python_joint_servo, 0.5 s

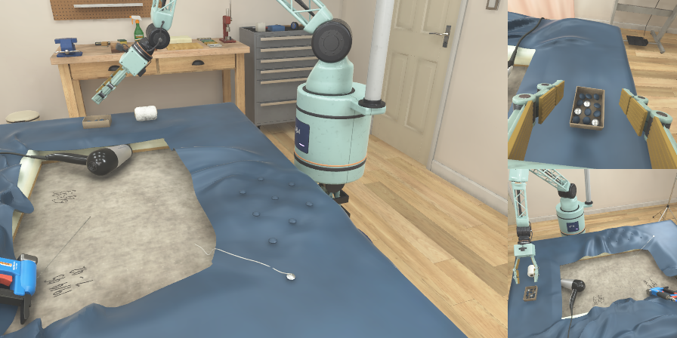R joints 32 45 117 143 33 14, 860 -395 955, 75 -9 -65, -11 -99 1, 106. Torso joints 149. Base. Camera 765 1291 1375, -29 -85 -44, -95 32 -1
arm.servo_j([0.564, 0.781, 2.035, 2.500, 0.575, 0.244])
arm.gripper.move(0.106)
torso.move(0.149)
base.move(0.000, 0.000, 0.000)

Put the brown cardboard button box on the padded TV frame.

arm.servo_j([0.576, 0.725, 2.063, 2.443, 0.555, 0.293])
